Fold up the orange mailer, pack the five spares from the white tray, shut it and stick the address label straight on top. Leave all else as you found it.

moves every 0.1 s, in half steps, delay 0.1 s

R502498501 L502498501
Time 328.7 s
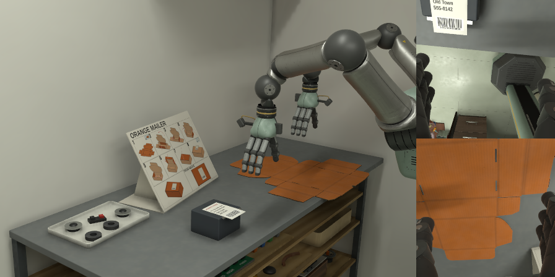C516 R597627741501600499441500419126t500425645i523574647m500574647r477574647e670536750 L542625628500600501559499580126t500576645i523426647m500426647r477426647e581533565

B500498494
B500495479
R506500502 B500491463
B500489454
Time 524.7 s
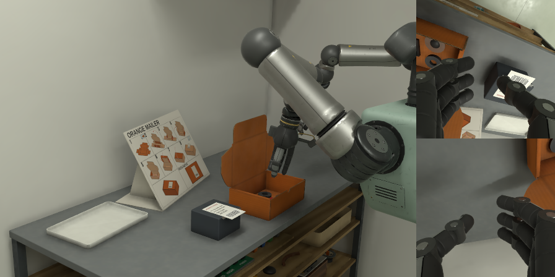C516 R588624730478594525425500434028t500476645i523522646m500522646r477522646e675549695 L554632630481598506469500405027t500523645i523478647m500478647r477478647e533533567

B471466562
B474470556
B479476544
B485483531
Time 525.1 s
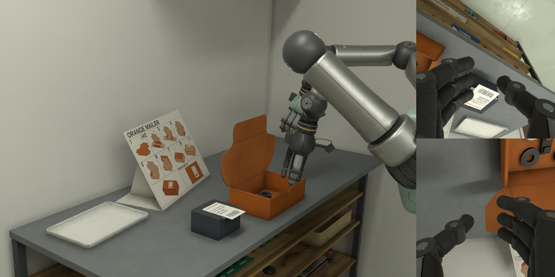C516 R577624718473594521439500421028t500476645i523522646m500522646r477522646e669549701 L564632614480598502488500401027t500523645i523478647m500478647r477478647e555533547

B491491518
hold
hold
hold
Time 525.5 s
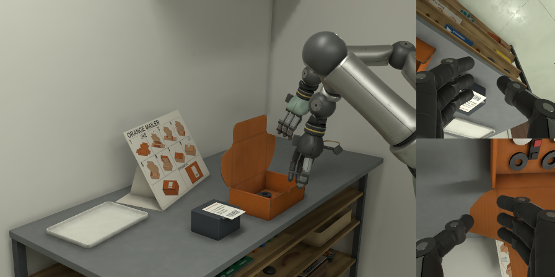C516 R574624714472594519444500417028t500476645i523522646m500522646r477522646e667549702 L567632609480598501494500400027t500523645i523478647m500478647r477478647e563533542

hold
hold
hold
hold
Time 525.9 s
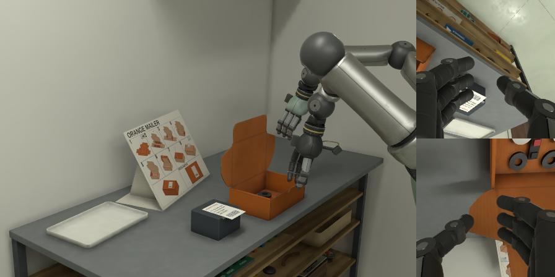C516 R574624714472594519444500417028t500476645i523522646m500522646r477522646e667549702 L567632609480598501494500400027t500523645i523478647m500478647r477478647e563533542

hold
R502496501503492499500 L487494508499514502500
R505494504506484496500 L474490521496526505500
R506492506508478494500 L467488529494532504500
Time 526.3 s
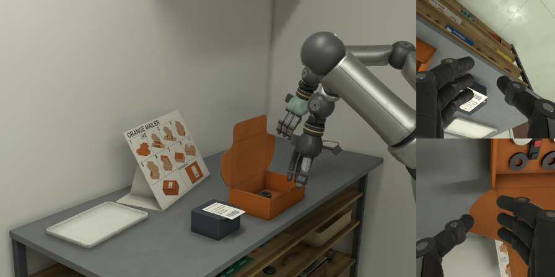C516 R574624714472594519446501416028t500476645i523522646m500522646r477522646e667549702 L566632610479598502490500401027t500523645i523478647m500478647r477478647e563533542

R504494508508476494500 L465488531494534504500
R504494508508478496500 L464486528496534505500
R504492506508478496500 L464486528496536507500
R506492506508476494500 L464486528496536507500e511494518
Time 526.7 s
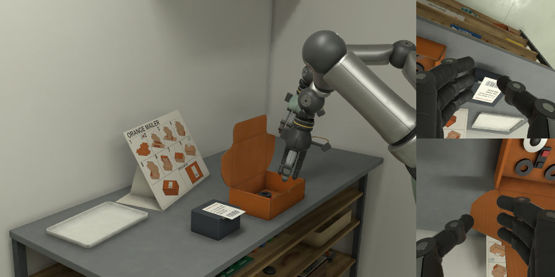C516 R575623716472594520462508408028t500476645i523522646m500522646r477522646e668548702 L558629617476597503465495406027t500523645i523478647m500478647r477478647e564532546

R506492508508476494500 L465486531496534505500e512494516
R504492508508476494500 L465486531496534505500
R504494508508478494500 L464488528496534507500
R504494506508478494500 L464488528496536507500
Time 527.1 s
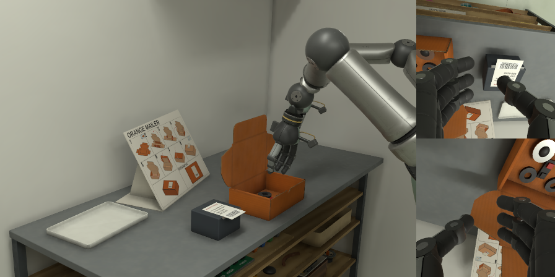C516 R576622718472594520480515403028t500476645i523522646m500522646r477522646e669547702 L550627624474596506442490419027t500523645i523478647m500478647r477478647e567531549

R506492506506476494500 L464486528496536505500
R506492506506476494500 L464486528496534505500
R504492508508476494500e497492495 L465486531496534507500
R504492508508478496500e498490493 L465488531496534507500
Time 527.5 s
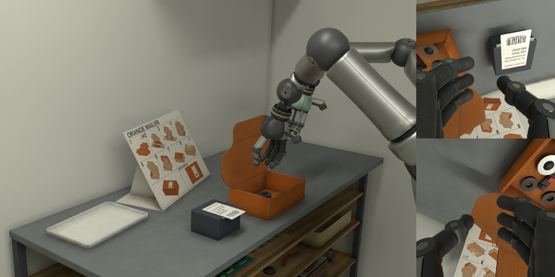C516 R577621720473594520498520402028t500476645i523522646m500522646r477522646e670546702 L542624632472596510423484438027t500523645i523478647m500478647r477478647e568531552

R504492508508478496500 L463486530496536505500
R501494504508476494500 L464486528496536505500
R499492504508476494500 L464486528496534507500
R494492504508476494500 L464488528496534507500e495516523
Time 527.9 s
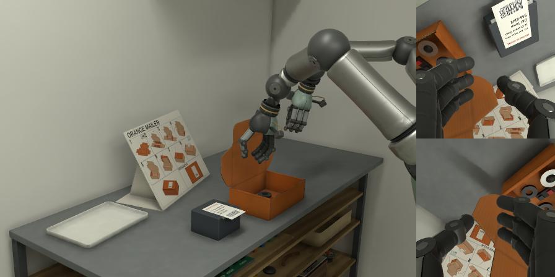C516 R577620723473594520517525405028t500476645i523522646m500522646r477522646e670545700 L533621639472595514410479462027t500523645i523478647m500478647r477478647e569532557

R490492505508476494500 L464486528496536505500e493520523
R484492503508478494500 L465488529496534505500e496522526
R483492501508478496500e476504496 L467486529496534507500e496524530
R481492500508476496500e475510500 L474486529494534506500e496526532
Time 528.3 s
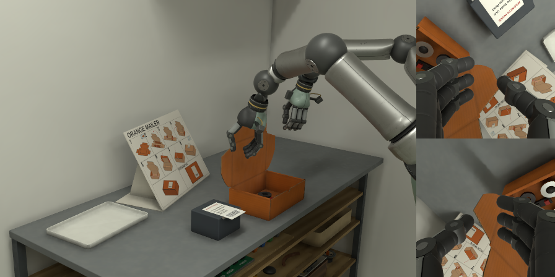C516 R575619724473594521535530411028t500476645i523522646m500522646r477522646e667543699 L525619646472594519404474487027t500523645i523478647m500478647r477478647e569535561

R479492501506476494500e470506496 L478488531494534506500e498528537
R476492503506476494500e466500489 L479490531491534508500e504528541
R475494500508476496500e468496488 L480490529491534508500e509528545
R480498498508476496500e474500490 L485492527491534508500e512530546
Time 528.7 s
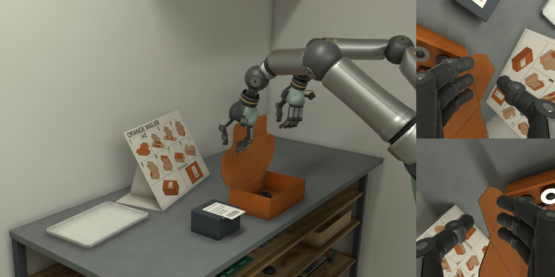C516 R570617725473594521552532421028t500476645i523522646m500522646r477522646e662544698 L520616654473594520406470514027t500523645i523478647m500478647r477478647e569540568

R484502497508476494500e474510496 L489494528491534508500e514532547
R486508498508478494500e475516500 L492500525491534510500e512532542
R486510498508478496500e477514499 L493508521491534510500e509532537
R486508498506480496500 L495514515491530508500e505534531
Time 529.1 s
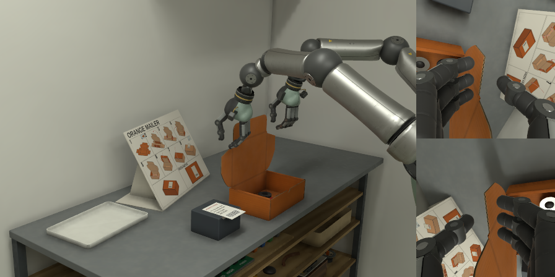C516 R565618726473594521566534433028t500476645i523522646m500522646r477522646e658545697 L517616661473594521415466540027t500523645i523478647m500478647r477478647e571546577

R490506497505482497500 L496512511494526506500e502530526
R495502496503490499500 L499506504497514503500
hold
L502498494500500500500
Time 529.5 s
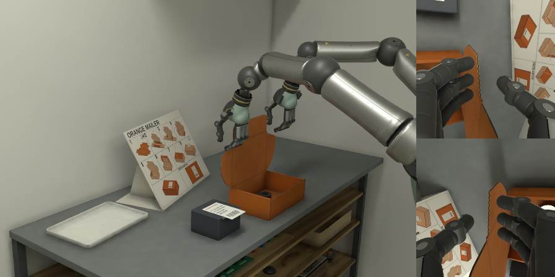C516 R563620726473594521575534443028t500476645i523522646m500522646r477522646e656546697 L515619664473594521425466557027t500523645i523478647m500478647r477478647e572550581

L502498494
R501498496
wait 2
L502500494
R501498496
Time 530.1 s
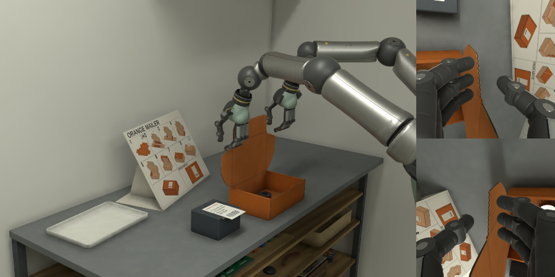C516 R563620726473594521575534443028t500476645i523522646m500522646r477522646e656546697 L515618664473594521425466557027t500523645i523478647m500478647r477478647e572550581

hold
hold
R499512496 L505514497
R498528493t500501500i500499500m500499500r500498500 L506528500t500498500i500502500m500503500r500502500
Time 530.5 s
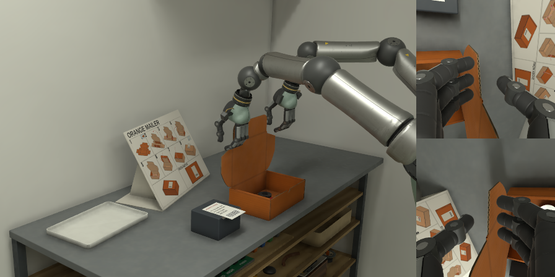C516 R563621726473594521575534443028t500476645i523522646m500522646r477522646e656546697 L516619664473594521425466557027t500523645i523478647m500478647r477478647e572550581

R497536495t500504500i500496500m500496500r500495500e488526511 L504536499t500495500i500505500m500506500r500505500
R497538495e491534516 L503538499t500495500i500505500
R501534496t500504500i500496500m500496500r500496500e492530512 L503536497t500499500i500501500m500501500r500501500
R503526497t500504500i500496500m500496500r500496500 L503528497t500494498i500503499m500504499r500503499
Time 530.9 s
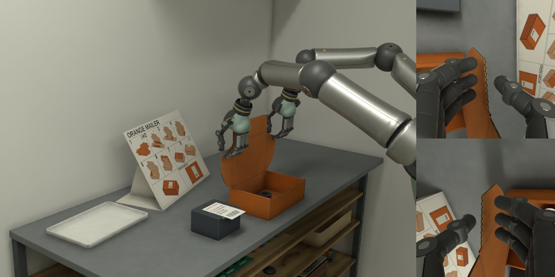C516 R562629725473594521575534443022t500479645i523519646m500519646r477518647e655550699 L516627665473594521425466557019t500519645i523482647m500483647r477482647e570553581

R504512495500504500500t500504500i500496500m500496500r500495500 L504512495502496501500t500498500i500502500m500503500r500501500
R504502495499508502500t500504500i500496500m500496500r500495500 L504502493503492499500t500496500i500505500m500506500r500504500
R504498493497512503500t500504500i500496500m500496500r500495500 L505498491503488497500t500497501m500505500r500504501
R504498493494516504500t500505500i500496500m500496500r500495500 L506498494506484496500t500496500i500505500m500506499r500504500
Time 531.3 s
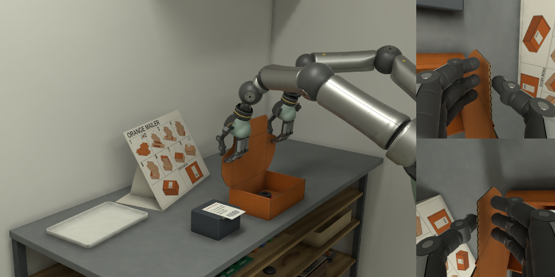C516 R563632725473594521572534440013t500483645i523514646m500514646r477513647e655553700 L517630664473594521423466553012t500516645i523485647m500487647r477484646e568554580

R507498492494520504500t500499500i500496500m500496500r500495500 L508500494506480496500t500495500i500505500m500506500r500505500
R507498490494524504500t500499500i500496500m500496500r500495500 L509500492508476496500t500495500i500505500m500505500r500506500
R507498490492528506500i500496500m500496500r500495500 L511498491508470494500t500495500i500505500m500505500r500505500
R508498488491532508500i500496500m500496500r500499500 L511498491509468492500t500501500i500505500m500501500r500501500
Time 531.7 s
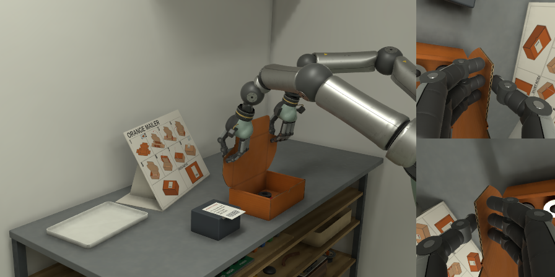C516 R564632724473594521559533427009t500483645i523510646m500510646r477508647e656554701 L518630664472594521414466538002t500513645i523490647m500492647r477489647e567555579

R509498486491534508500i500496500m500495500r500500499 L513498492511466493500t500498499i500503500m500502499r500503499
R507498485489534507500i500498500m500499500r500497499 L514498494511466493500t500490495i500503498m500505497r500507497
R505498485489534509500t500509497i500498499m500498499r500492497 L514500494511466493500t500481491i500506496m500509496r500512495
R505496485491534510500t500517493i500495497m500495497r500488495 L514498496511466493500t500477488i500508495m500511495r500515493
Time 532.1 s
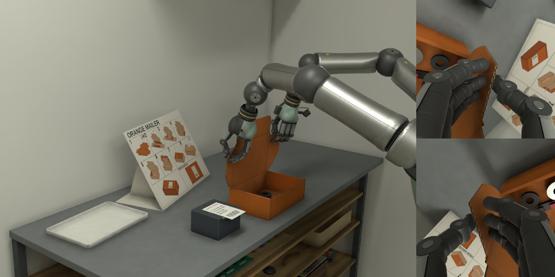C516 R565632721473594521537530412007t500482645i523506646m500506646r477509648e658555702 L521630663472594520405470512001t500513645i523495646m500494646r477488648e565555577

R505496485491534508500t500523490i500492496m500492496r500485494 L515498499511466493500t500479489i500506497
R503496484491534508500t500520491 L515498499511466493500t500480490
R501496484489534509500i500495498m500492496r500484493 L515498499511466493500i500503499m500512495r500513495
R499496483489534509500m500490496r500483492e494500498 L515496500513466494500
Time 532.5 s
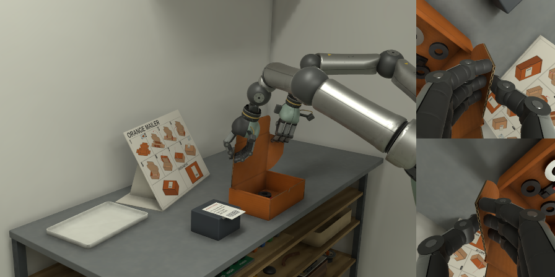C516 R566632719473594521511525404000t500488644i523501644m500504645r477508648e658557703 L523630663472594520404475485000t500511644i523499643m500494646r477490647e564557577

R499496483491534508500e491494495 L516498503513466494500
R499496483491534508500m500491496r500485493e491494495 L514498502511466493500
R499496483491534510500e494492494 L513498504511466491500e507502511
R499496485491534510500e493496496 L513498504513466494500e508498509
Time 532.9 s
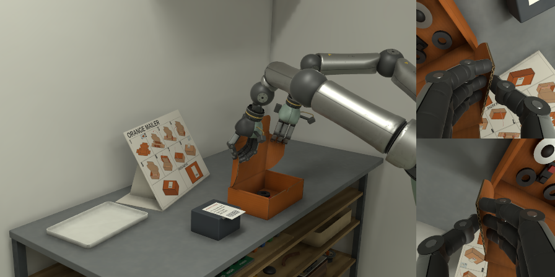C516 R566632716473594521484517403000t500487644i523501644m500503645r477505647e658556703 L526630663473594520411483459000t500510645i523498643m500495646r477490647e564558577

R497496484491534510500 L515496505513466494500e507500511
R497496484491534508500 L513496506511466493500
R494496486491534508500 L510496507511466493500
R494498487491534510500i500495498r500488495e489498494 L511498506513466494500e507500511
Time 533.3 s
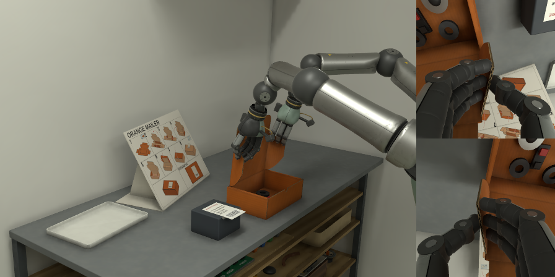C516 R565632713473594521458508410000t500487644i523502644m500503645r477505647e657556703 L528630665473594520424492436000t500510644i523498643m500495646r477491647e565557578

R494498487491534510500e490488491 L511498506513466494500
R494494486491534510500 L511496506513466494500
R494496486491534508500 L508496507513466494500t500481490i500505498e509506518
R495500488493532508500 L508498507512468495500e509500511
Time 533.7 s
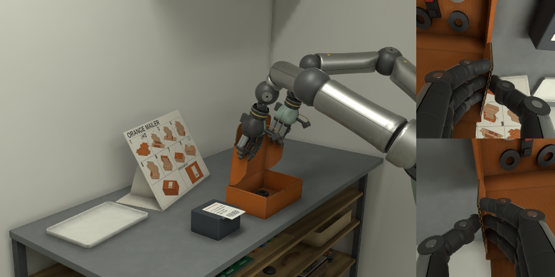C516 R564632711473594521436499423000t500488644i523502644m500503645r477504647e656554701 L530630667473594521443502418000t500510644i523497644m500495646r477491647e566558580

R507504485500518513500 L514504496513480506500e487496483
R521508480511506518500 L523508482514494515500e467492454
R529512474518500523500 L529512474518500523500
R534516473519500525500 L535516471521500526500
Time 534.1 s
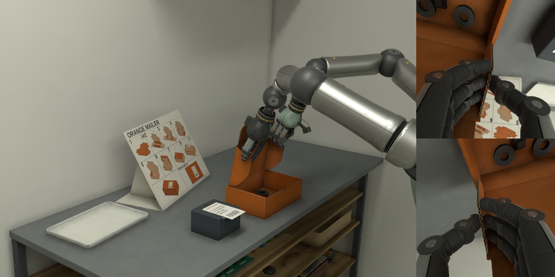C516 R566634708466590527428493431000t500488644i523502644m500503645r477504647e659556703 L533632666465590526453507412000t500510644i523497644m500494647r477491647e564556576

R531522474519500527500i500494497m500491495r500488494 L534520473521500526500
R530526478521500526500 L531524476519500525500
R528530478521500526500 L528528478519500527500
R528532479519500525500 L528528478519500527500
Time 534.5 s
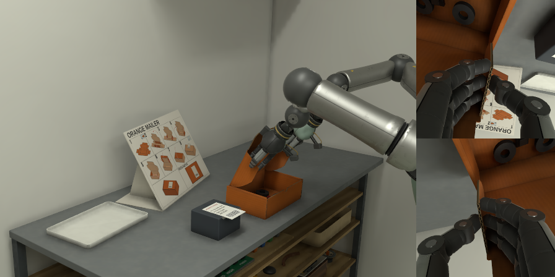C516 R572638703449576540430490430000t500488644i523502644m500503645r477505647e669561708 L540637661449577539451511413000t500510644i523497644m500495647r477491647e558556567

R526534479519500525500 L528530479521500526500
R523532480519500525500 L524528483519500525500
R515520486512500516500 L514516488512500516500t500482491i500507497m500512494r500510495
R506508494
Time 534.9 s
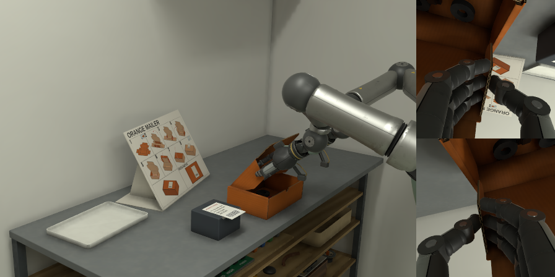C516 R577644699436560549432486428000t500488644i523502644m500503645r477504647e672568711 L545643657436560548449513415000t500510644i523497644m500495647r477492647e557560569

L501498496
hold
Rt500516493i500493497
hold
L500494500
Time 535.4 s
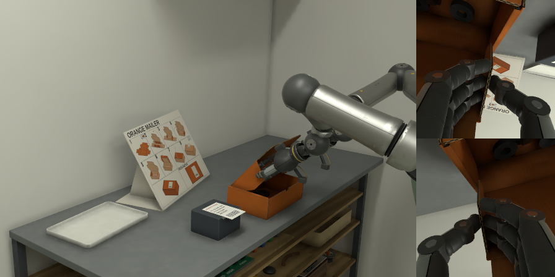C516 R577645699436559549432486428000t500488644i523502644m500503645r477504647e673569711 L545644657436559548449514415000t500510644i523497644m500495646r477492647e558560570

L502492501
hold
hold
hold
R497500501506498496500t500509497i500496498m500495498r500494497
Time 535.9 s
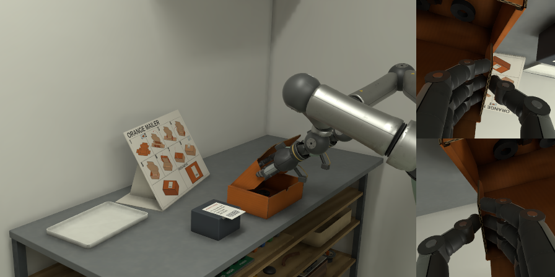C516 R577645699436559549432486428000t500487644i523502644m500503645r477504647e673569711 L545643658436559548449514415000t500510644i523497644m500495646r477492647e558560570

R496500507508496494500t500501500i500499500m500499500r500499500
R498498506509494492500t500499500i500501500m500501500r500501500
R503498503509494492500
R504498501510492495500t500500499i500502500m500501499r500500499
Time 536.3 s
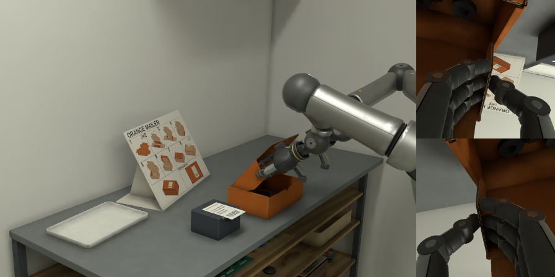C516 R577645701437559550434492426000t500486645i523502644m500504645r477506648e672569711 L545643658436559548449514415000t500510644i523497644m500495646r477492647e558560570

R504496499510492495500t500500499i500502500m500502500r500500499 Le502496501
R507494498508494494500t500496499i500505500m500505500r500504499
R508492496506494494500t500491500i500513502m500512501r500511499
R511482491t500487500i500516502m500515501r500515499
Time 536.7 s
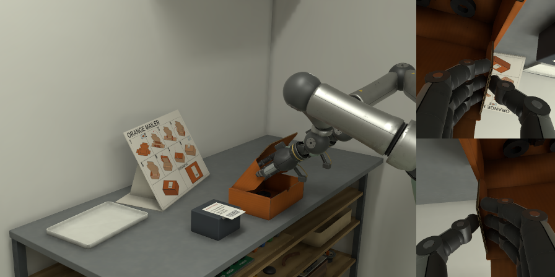C516 R577645701436558550438500422004t500484644i523504644m500506645r477507647e673569711 L545643658436560548449514415000t500510644i523497644m500495646r477492647e558559570

R520468483501500498500t500489501i500515502m500514501r500514500
R535454476497500497500t500494501i500510501m500509501
R549446478491498495500t500498501
R554462509483494493500t500501500e609508506
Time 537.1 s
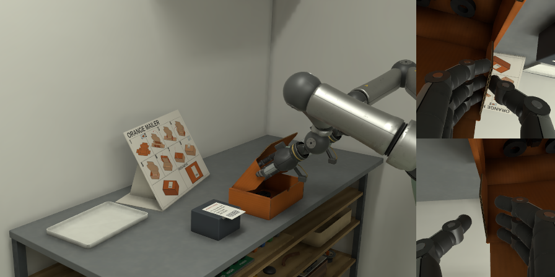C516 R582638698437560549439501421031t500473645i523521646m500521646r477522646e676565711 L545643658436560548449514415000t500510644i523497644m500495646r477492647e558559570

R552484540477488493500t500501500i500503500m500503500r500502500e651552507 Li500508496m500513493r500510496
R545496556474484496500t500497500i500506500m500506500r500505500e650578498
R534500557472482497500t500493500i500509500m500509500r500508500
R509502549472480497500t500490500i500510500m500511500r500511500
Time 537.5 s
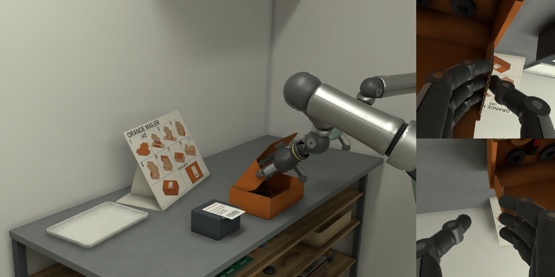C516 R593634705437569534446491416035t500472645i523525646m500525646r477525647e705574711 L545643658436559548449513415000t500510644i523498643m500495646r477492647e558559570

R485504541471480499500t500488500i500511500m500511500r500512500
R467508538471478499500t500488500i500511500m500511500r500512500
R459510535473478500500t500488500i500512500m500512500r500512500
R454512533472480502500t500490500i500510500m500510500r500510500
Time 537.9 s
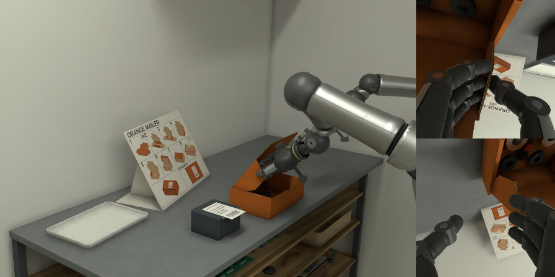C516 R591636714434575508459473413059t500461645i523538647m500538647r477538647e712580710 L545643658436559548449514415000t500510644i523498643m500495646r477491647e558559570

R454512531472480502500t500493500r500506500
R452512533472478502500
R452510531474478502500e417480509
R451512528472480502500
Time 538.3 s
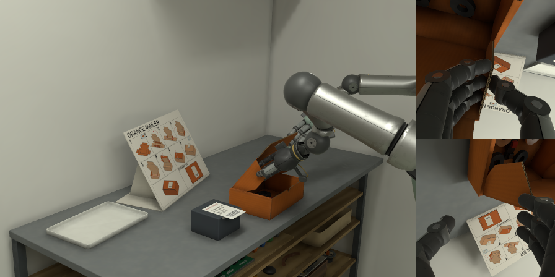C516 R580639722435573481473454415078t500452645i523547647m500547647r477547647e699577713 L545643658436559548449513415000t500510644i523498643m500495646r477491647e558559570

R449512528472480502500
R439518514475482500500
R429520492479484501500
R428520464485488501500
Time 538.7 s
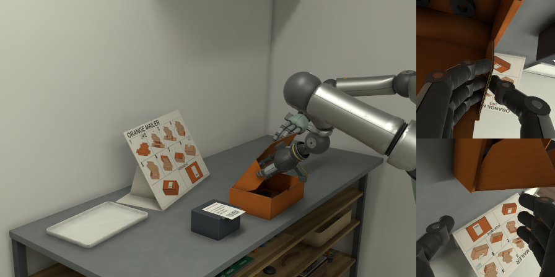C516 R568642728440567456486437423079t500451645i523548647m500548647r477548647e677576713 L545643658436559548449513415000t500510644i523498643m500495646r477491647e558559570

R433520441
R437520427
R442520427500500500500
R458520440 Lt500483492
